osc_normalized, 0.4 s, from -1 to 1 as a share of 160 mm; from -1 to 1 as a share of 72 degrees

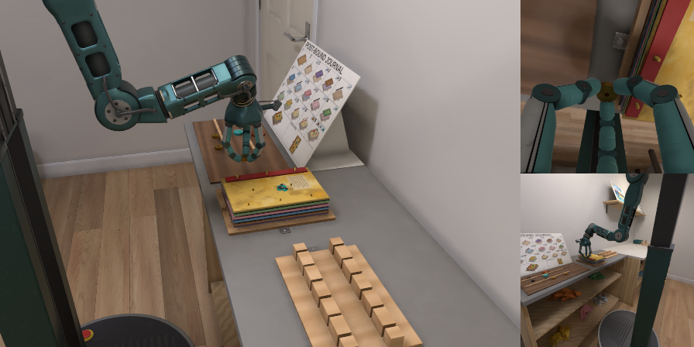R 431 78 92, 0 -2 -100, -33 -94 2, 18, tips 0 -17 151, 14 8 151, -16 9 152. Base. Camera 212 -948 630, 21 84 -49, 97 -25 0

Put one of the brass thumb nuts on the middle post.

[0.178, -0.345, 0.024, 0.014, 0.008, 0.371, 0.95, 0.000, 0.000, 0.000, 0.000, 0.000, 0.000, 0.000, 0.000, 0.000, 0.000, 0.000, 0.000]
